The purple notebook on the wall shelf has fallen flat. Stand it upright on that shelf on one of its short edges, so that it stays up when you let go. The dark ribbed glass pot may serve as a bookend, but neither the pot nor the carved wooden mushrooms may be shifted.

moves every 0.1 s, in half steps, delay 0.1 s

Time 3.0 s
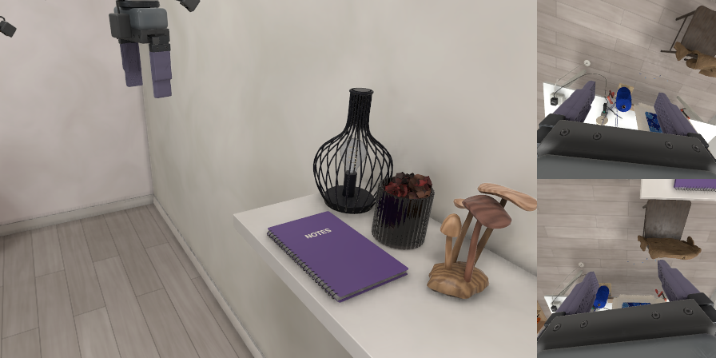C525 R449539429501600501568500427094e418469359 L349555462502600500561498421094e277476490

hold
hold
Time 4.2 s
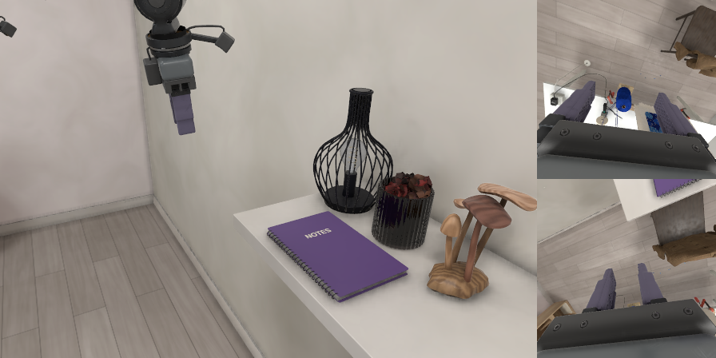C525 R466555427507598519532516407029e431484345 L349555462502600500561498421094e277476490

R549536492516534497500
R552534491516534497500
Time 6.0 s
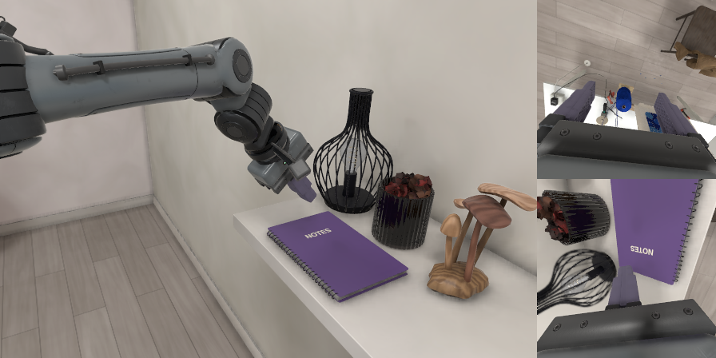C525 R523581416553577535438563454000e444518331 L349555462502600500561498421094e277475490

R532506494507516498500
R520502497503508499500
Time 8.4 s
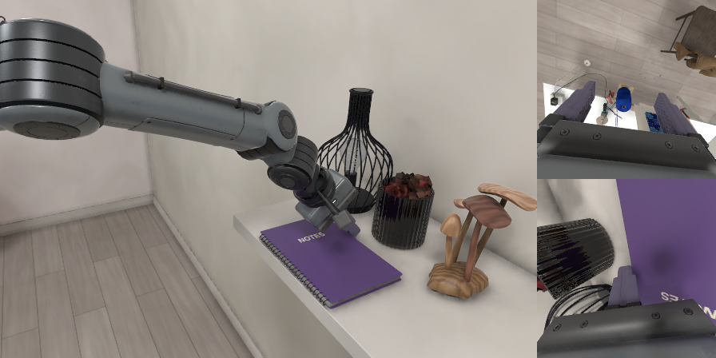C525 R541600418557575534435566462000e450519347 L349555462502600500561498421094e277476490

R481504481
R488502487
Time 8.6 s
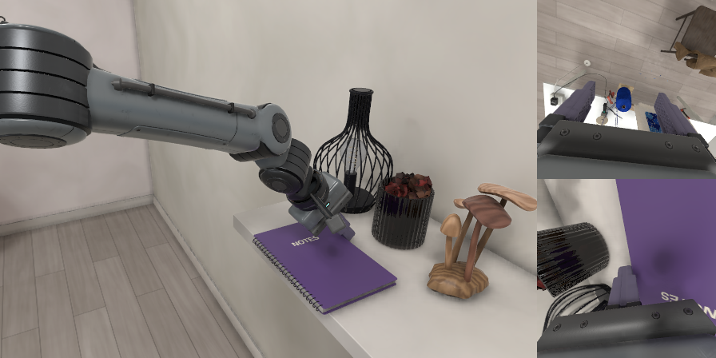C525 R539600416557575534435566462000e449519345 L349555462502600500561498421094e277476490

R492488493
R496472494
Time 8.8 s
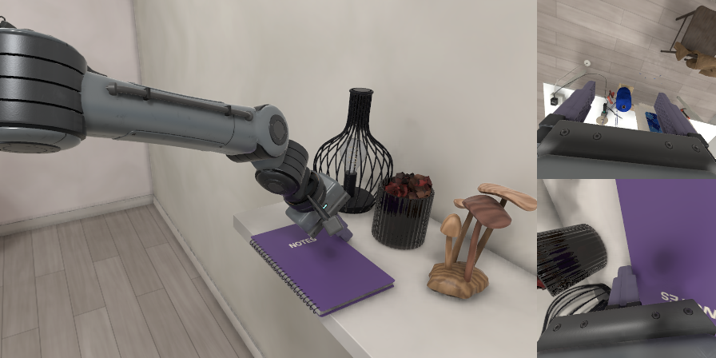C525 R538600415557575534435566462000e449520342 L349555462502600500561498421094e277476490

R489446488504498495500
R480432478506496489500e478546418
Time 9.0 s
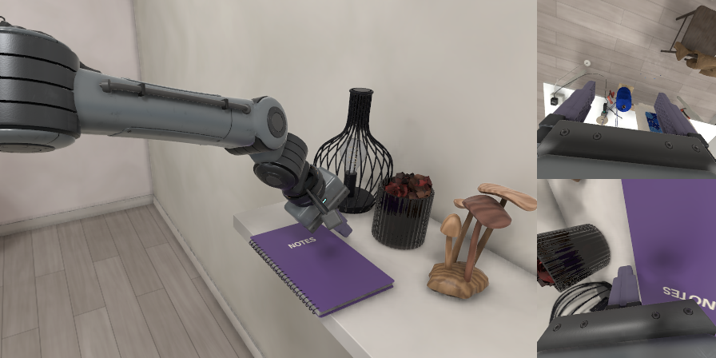C525 R538595414557575534435566462000e448519341 L349555462502600500561498421094e277476490

R473452474508496488500e476600411
R472476477508496488500e475642427
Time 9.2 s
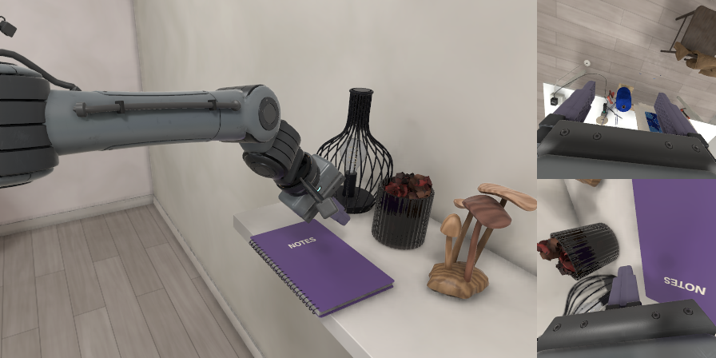C525 R534587410560570538440571464000e444531327 L349555462502600500561498421094e277475490

R470488483508496488500e470652453
R472490477508496488500
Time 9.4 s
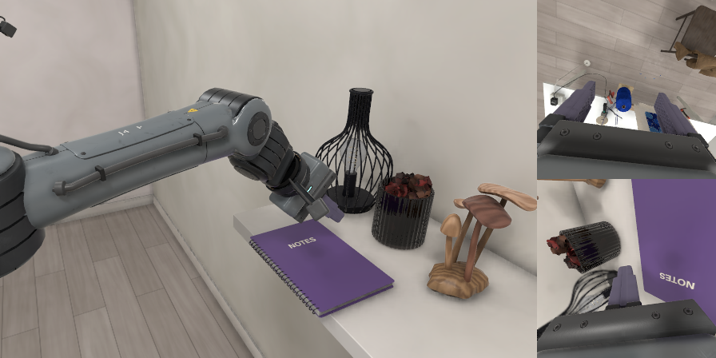C525 R531585408563566542444575465000e441548321 L349555462502600500561498421094e277476490

R468490470509496486540
R455492454513494481540e427620461
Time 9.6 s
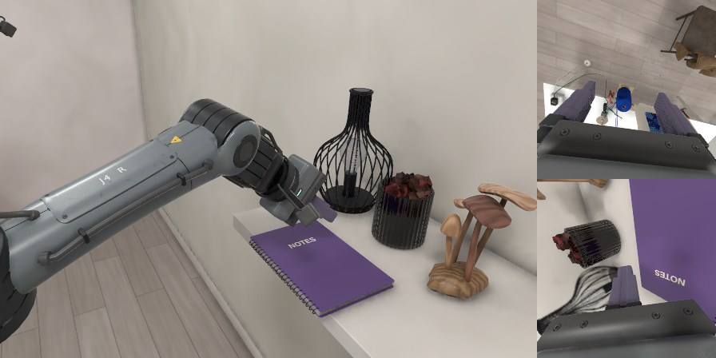C525 R528584406565562544447578466000e439555320 L349555462502600500561498421094e277476490

R440494441517492476540e398626453
R434494434520492473540e377620458
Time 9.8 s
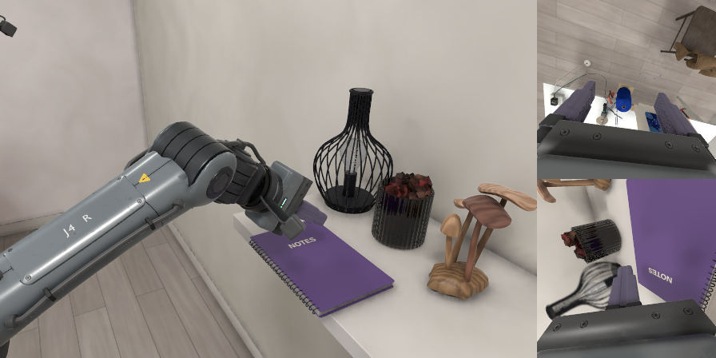C525 R521583398569552550457585471003e425575313 L349555462502600500561498421094e277476490

R432492435521492471540e367606468
R431496437521492471540e361592480
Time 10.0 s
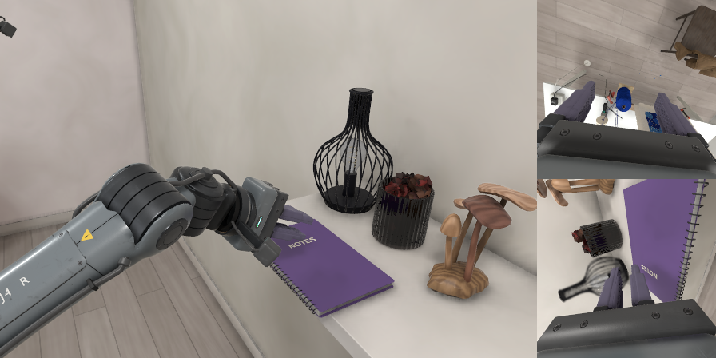C525 R513582391572540556467591476032e411587309 L349555462502600500561498421094e277475490

R430508439520492473540e360578493
R433520451517494476540e370562502
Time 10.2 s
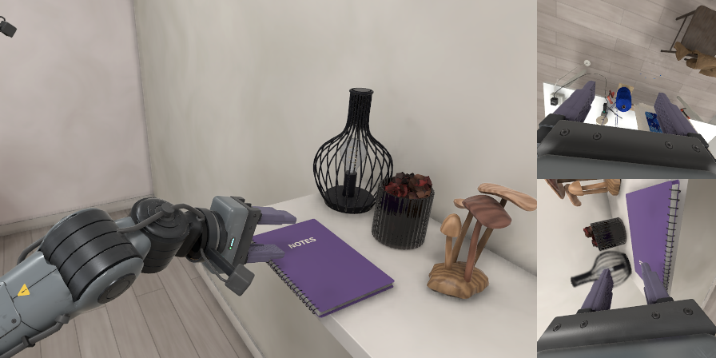C525 R505583383574529561477596482061e395596308 L349555462502600500561498421094e277475490

R441530464515494482533e388546509
R459526477510496489500
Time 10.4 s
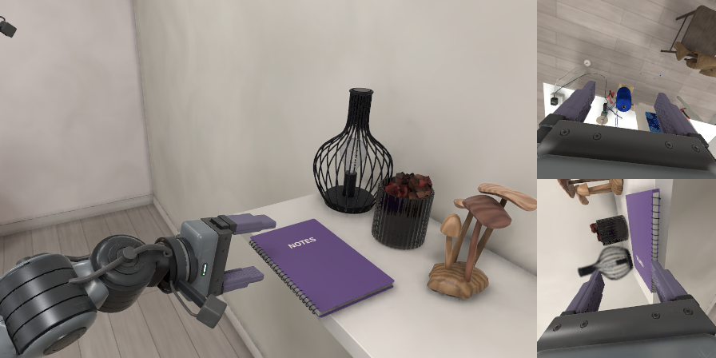C525 R498586379575520563485598487090e382601309 L349555462502600500561498421094e277476490

R479516488
R492508497
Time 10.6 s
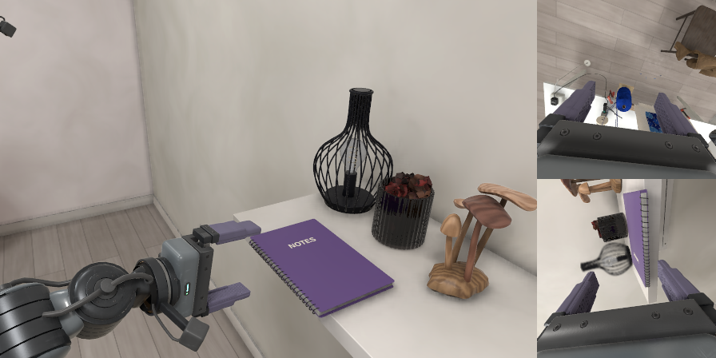C525 R496588377575517564487598489094e379602309 L349555462502600500561498421094e277476490

R498502499
hold
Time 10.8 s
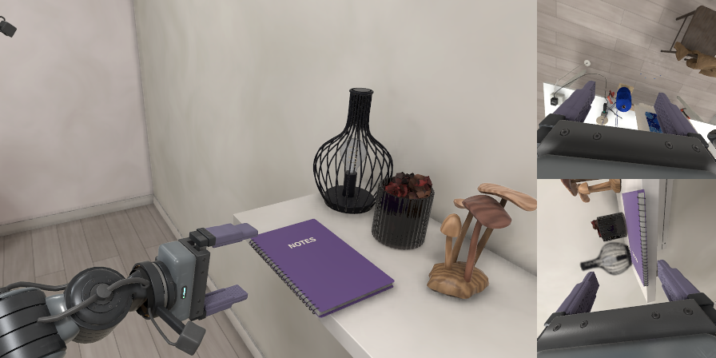C525 R495589377575517564487598489094e377603310 L349555462502600500561498421094e277476490

hold
R504510506500500500460
R511522512501502496460
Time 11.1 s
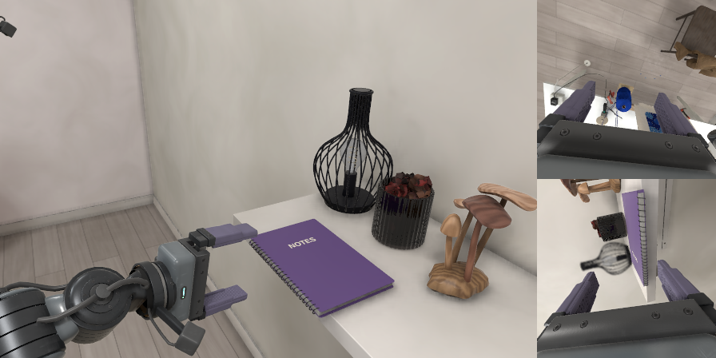C525 R495589377575517564487598489094e377603310 L349555462502600500561498421094e277476490

R520534522505510491460
R528546529511518487500
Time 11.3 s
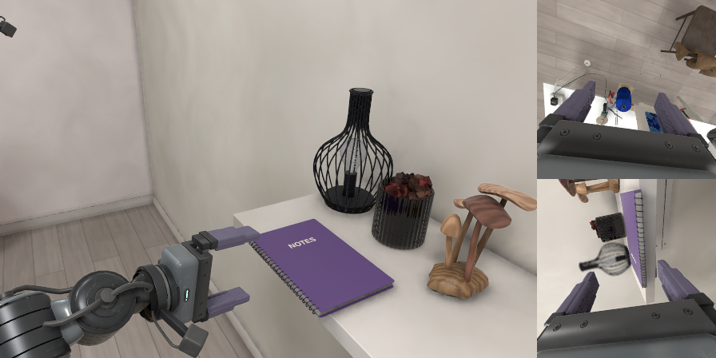C525 R497592379576515563489599490094e376606314 L349555462502600500561498421094e277476490

R537546534512520483460
R540538536510520484470
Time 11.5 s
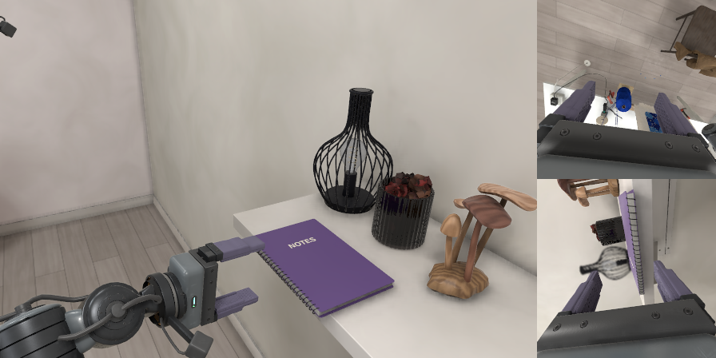C525 R501597382581508558493600496068e374612323 L349555462502600500561499421094e277476490

R542522530506514489500
R538508524504506495500
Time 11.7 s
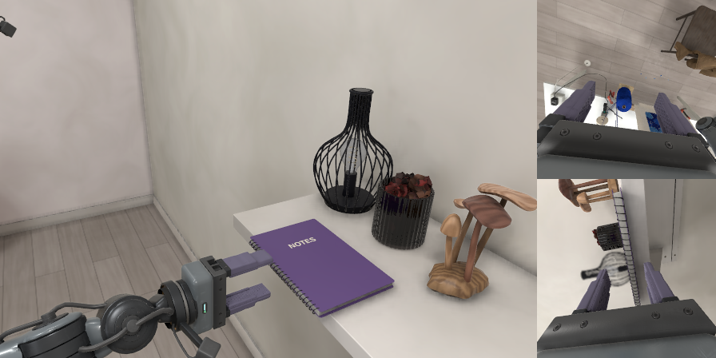C525 R505601387585502552499600499045e376616330 L349555462502600500561499421094e277476490

R531500515
R522500510
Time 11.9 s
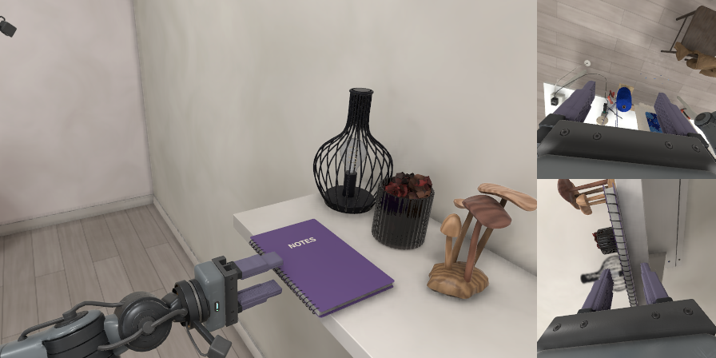C525 R510601389586500551500600500045e379616332 L349555462502600500561499421094e277476490

R512502508
R506500506
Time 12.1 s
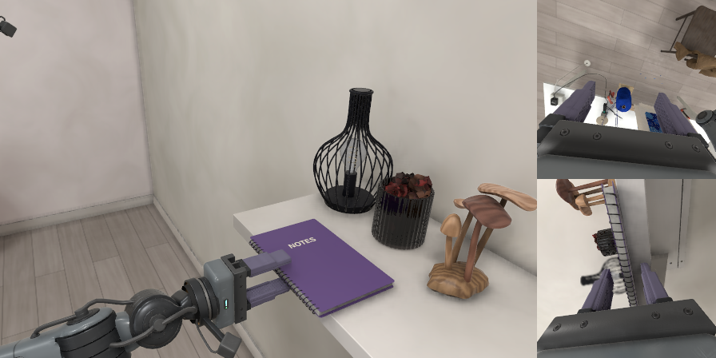C525 R512601390586500551500600500045e381616333 L349555462502600500561498421094e277476490

R504500501
hold
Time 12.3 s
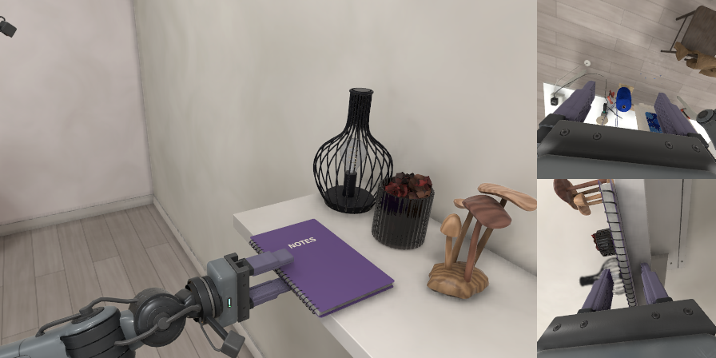C525 R512601390586500551500600500045e381616333 L349555462502600500561498421094e277476490

hold
R500500500500500500460
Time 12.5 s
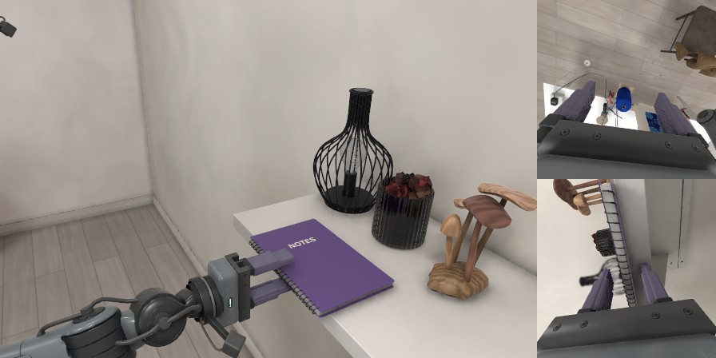C525 R512601390586500551500600500045e381616333 L349555462502600500561498421094e277476490

R500500500500500500460
R500500500500500500460
hold
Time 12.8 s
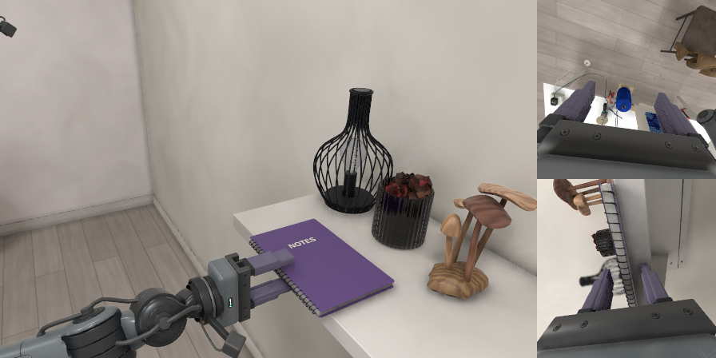C525 R512601390586500551500600500039e381616333 L349555462502600500561498421094e277476490

R500498500500500500460
hold
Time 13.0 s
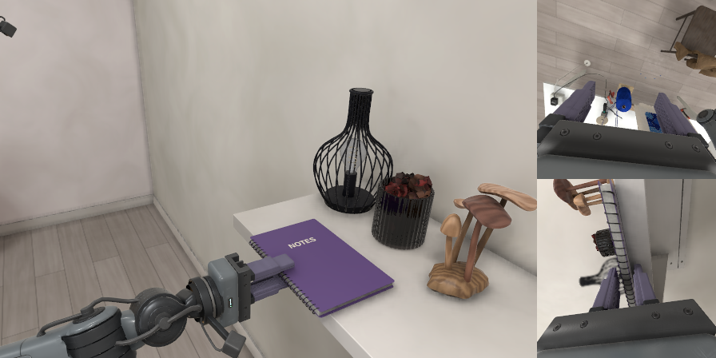C525 R512601390586500551500600500014e381616333 L349555462502600500561498421094e277476490

hold
hold
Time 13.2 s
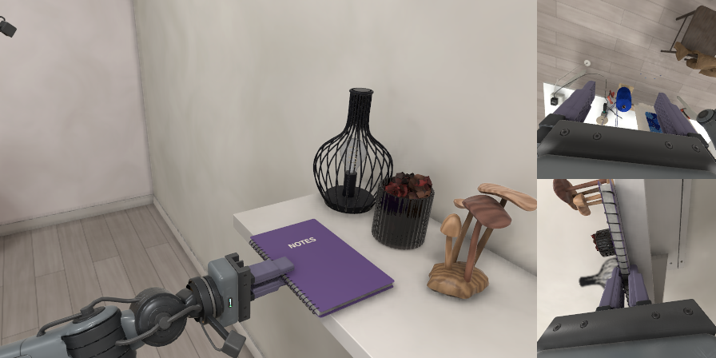C525 R512601390586500551500600500013e381616333 L349555462502600500561498421094e277476490

hold
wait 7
R500484500
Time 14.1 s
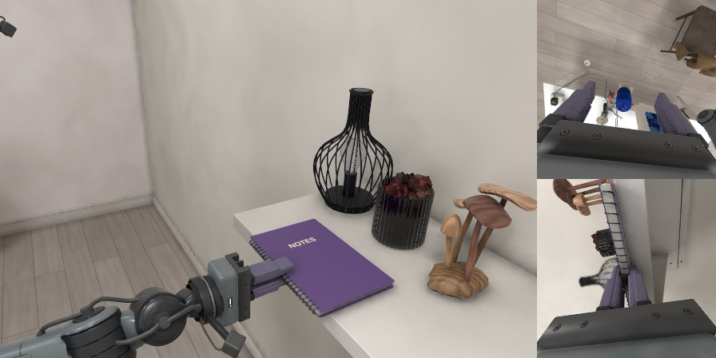C525 R512601390586500551500600500013e381616333 L349555462502600500561498421094e277476490

R501468498499500497500
R501452498490500492500
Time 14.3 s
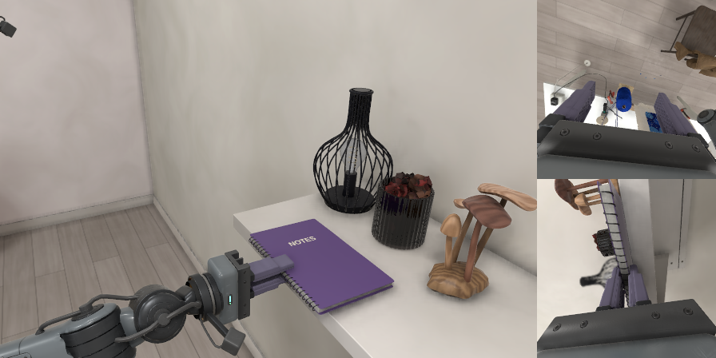C525 R512598390586500551500600499013e382616332 L349555462502600500561499421094e277476490

R500442500479500486500
R502442501473500482500
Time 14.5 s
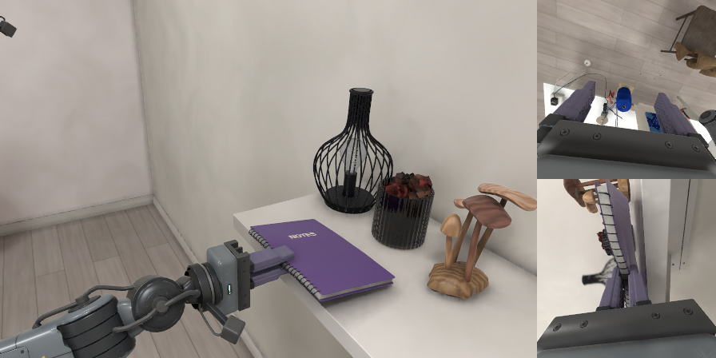C525 R512594390586501551503600494013e383615331 L349555462502600500561498421094e277476490

R502452501471500479500
R500462500471500479500
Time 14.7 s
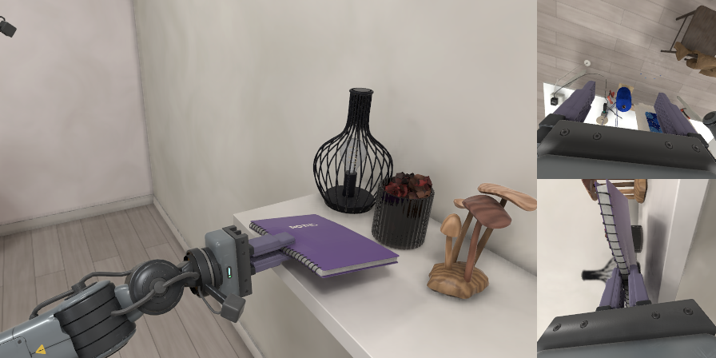C525 R512588390586501551509598482013e386613328 L349555462502600500561498421094e277476490

R500464500471500479500e515486482
R503466499469500479500e515484482
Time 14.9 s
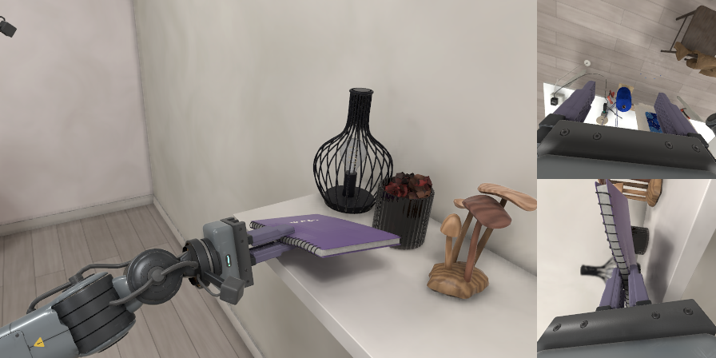C525 R512583390586500551518593468013e388610324 L349555462502600500561498421094e277476490

R502468501469500479500e516482480
R502470501471500481500e516482480
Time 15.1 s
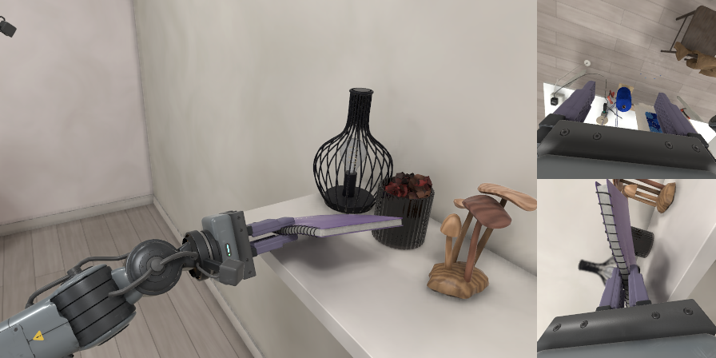C525 R512580390586500551525587457013e390608321 L349555462502600500561498421094e277475490

R502472501471500481500e517482481
R506472502471500479500e519482481
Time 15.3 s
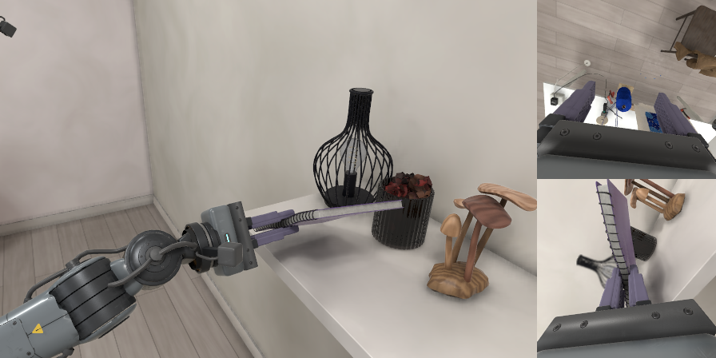C525 R512577390586500551531579447013e392606319 L349555462502600500561498421094e277476490

R508476503471500479500e521480484
R509478505469500480500e520480486
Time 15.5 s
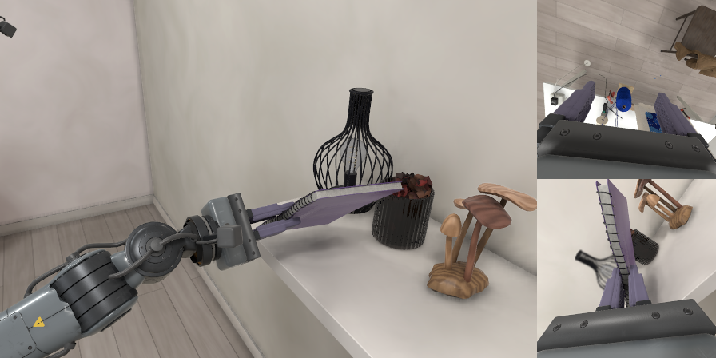C525 R513574391586500551537570438013e394604317 L349555462502600500561498421094e277476490

R511480506469500480500e521480488
R513482507471500481500e523482489
